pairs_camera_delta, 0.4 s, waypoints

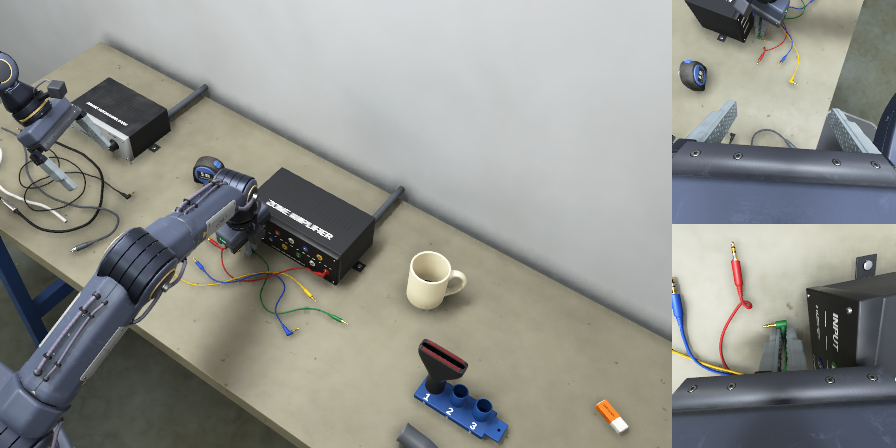R -184 48 1554, 2 50 87, 64 -67 37, 6. L -473 -116 1390, 55 68 49, -32 71 -62, 110. Camera 1233, 3 -65 -76

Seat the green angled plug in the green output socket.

R: position x=+1 y=-1 z=-3 rotation rx=-0.6 ry=+4.5 rz=+6.7 grip=-6 | L: position x=+0 y=+0 z=+0
